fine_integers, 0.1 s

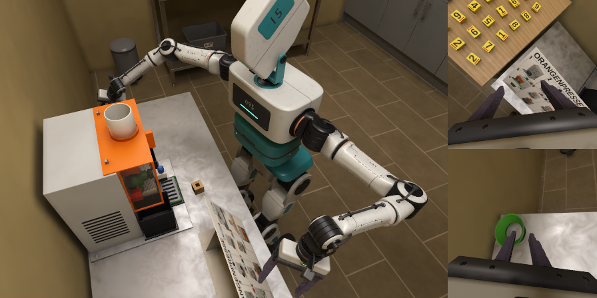R 496 -755 95, 30 -52 -80, -85 23 -47, 36. L 422 486 279, 34 -5 -94, 59 -77 25, 101. Base. Camera 720 622 1190, -39 -53 -75, -81 59 0
49609,-75512,9470,16550,-24250,9745,3568,42171,48641,27923,27768,9844,4621,10075,0,0,0

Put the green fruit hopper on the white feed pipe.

49820,-75705,8971,16550,-24254,9743,3568,42176,48644,27920,27769,9845,4621,10075,-13,1,-1
